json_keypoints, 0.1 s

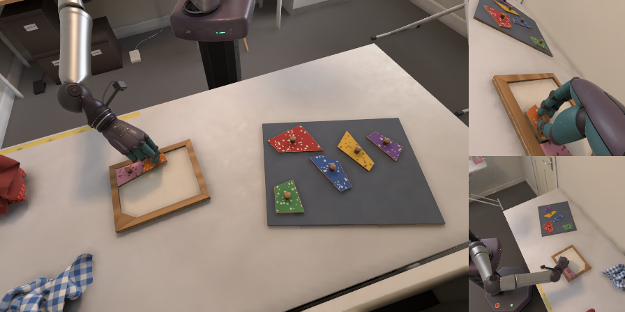R 637 -25 37, 9 25 -96, 37 89 27, 7, tips 14 35 124, 23 55 125, 6 60 125, -11 43 55, -22 42 51. Camera 982 320 614, -53 -17 -83, -17 98 -9
{"arm": {"points": [626.0, -55.7, 153.0, 632.3, -37.2, 33.8, 642.2, -13.5, 41.0], "thumb": [14.1, 35.5, 123.8], "index": [23.3, 54.5, 125.1], "middle": [6.1, 59.8, 124.6], "ring": [-10.5, 43.3, 55.5], "little": [-22.0, 41.8, 50.9]}}

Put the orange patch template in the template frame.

{"arm": {"points": [625.2, -58.2, 151.2, 632.7, -36.8, 32.9, 640.1, -19.0, 38.3], "thumb": [14.9, 45.4, 120.8], "index": [22.6, 50.5, 123.5], "middle": [5.8, 54.0, 122.7], "ring": [-10.8, 43.7, 55.2], "little": [-21.6, 41.8, 50.9]}}
